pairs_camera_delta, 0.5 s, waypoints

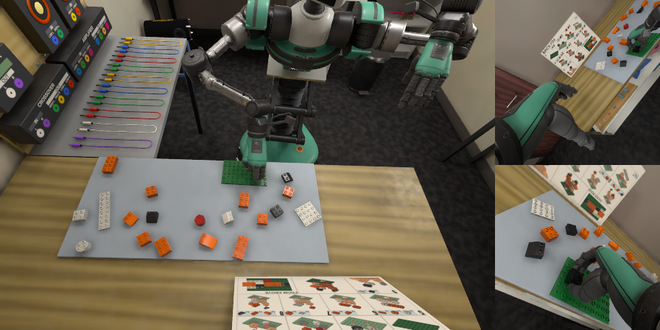R 39 20 819, -2 54 84, -5 84 -54, 26, tips 15 26 124, 23 67 125, 6 67 125, -10 43 56, -22 41 51. L 455 -212 673, -3 53 85, 37 -78 50, 96, tips 15 12 123, 21 -106 124, 4 -106 125, -13 -107 122, -28 -104 102. Base. Camera 739, 3 -53 -85

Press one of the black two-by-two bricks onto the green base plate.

R: position x=+0 y=-1 z=-1 rotation rx=+0.6 ry=-0.1 rz=+0.2 grip=+7 thumb thumb_x=+0 thumb_y=-3 thumb_z=+0 index index_x=+0 index_y=+3 index_z=+0 middle middle_x=+0 middle_y=+3 middle_z=+0 ring ring_x=+0 ring_y=+0 ring_z=+0 little little_x=+1 little_y=-1 little_z=+1 | L: position x=-1 y=+2 z=-1 rotation rx=+0.1 ry=+0.0 rz=+0.0
